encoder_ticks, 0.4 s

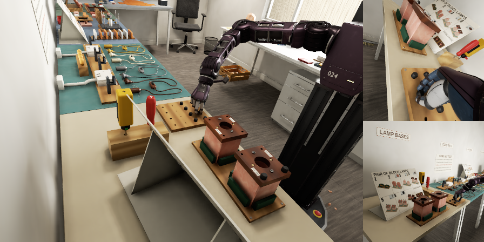R joints 67 74 -92 95 91 -30 -14, 478 -329 26, 0 0 -100, 86 50 0, 11, tips 12 28 104, 20 49 105, 5 54 104, -8 33 54, -18 33 49. Torso joints 628. Base. Camera 1048 235 519, -53 -63 -57, -81 58 10
2805,2894,1002,3126,3079,1709,1884,11,12,28,104,20,49,105,5,54,104,-8,33,54,-18,33,49,628,0,0,2048

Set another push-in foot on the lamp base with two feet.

2827,2911,1016,3152,3073,1673,1901,0,14,35,102,19,43,103,5,52,103,-8,33,51,-18,33,46,628,0,0,2048
